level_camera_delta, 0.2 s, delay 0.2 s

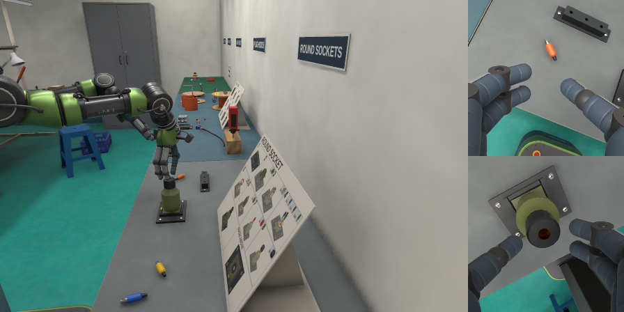R -206 387 833, -4 98 -18, -24 -19 -95, 43, tips 0 -31 145, 12 30 147, -12 30 147. L -323 341 1064, 53 83 17, 41 -7 -91, 27, tips 0 22 145, 12 -22 147, -12 -21 147. Base. Camera 531, 0 37 93, 100 0 0

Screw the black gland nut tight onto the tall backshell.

R458446468522493478501t500500500i500500500m500500500 L500500500500500500501t500501500i500499500m500500500 B500500500
